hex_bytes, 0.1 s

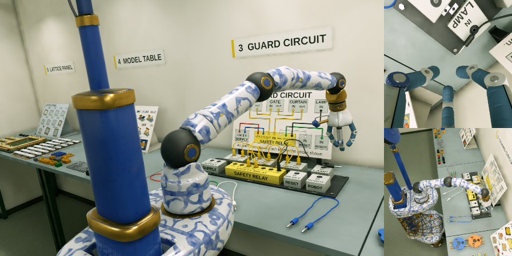R 535 419 1175, 15 98 10, 45 -16 88, 29, tips 0 -23 146, 19 11 146, -20 12 146. Base. Camera 1322, -3 24 97, 99 12 0

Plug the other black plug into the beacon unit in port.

81E8097FF85D7CF72FCB2800800800800800800800800800800800800
